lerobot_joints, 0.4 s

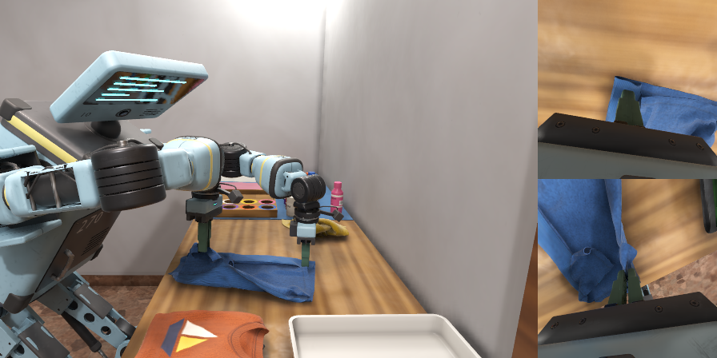R joints 138 22 -96 113 -77 90 -84, 416 -63 101, -2 -10 -99, -10 -99 10, 5. L joints 126 5 -103 48 100 -82 43, 661 68 17, 0 0 -100, 1 -100 0, 0. Torso joints 305. Base. Camera 672 -858 455, -12 97 -22, 99 13 2
{"right_j1.pos": 137.6, "right_j2.pos": 21.8, "right_j3.pos": -96.1, "right_j4.pos": 113.2, "right_j5.pos": -76.9, "right_j6.pos": 90.1, "right_j7.pos": -84.4, "right_grip.pos": 5, "left_j1.pos": 125.5, "left_j2.pos": 4.7, "left_j3.pos": -102.9, "left_j4.pos": 47.7, "left_j5.pos": 99.9, "left_j6.pos": -81.9, "left_j7.pos": 42.6, "left_grip.pos": 0, "t1.pos": 304.9, "forward.pos": 0.0, "left.pos": 0.0, "turn_left.pos": 0.0}

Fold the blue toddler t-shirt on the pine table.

{"right_j1.pos": 137.3, "right_j2.pos": 14.1, "right_j3.pos": -98.9, "right_j4.pos": 106.6, "right_j5.pos": -75.5, "right_j6.pos": 91.1, "right_j7.pos": -75.9, "right_grip.pos": 6, "left_j1.pos": 125.3, "left_j2.pos": 4.6, "left_j3.pos": -102.9, "left_j4.pos": 47.6, "left_j5.pos": 99.8, "left_j6.pos": -81.8, "left_j7.pos": 42.5, "left_grip.pos": 0, "t1.pos": 305.8, "forward.pos": -0.2, "left.pos": -0.2, "turn_left.pos": 0.0}
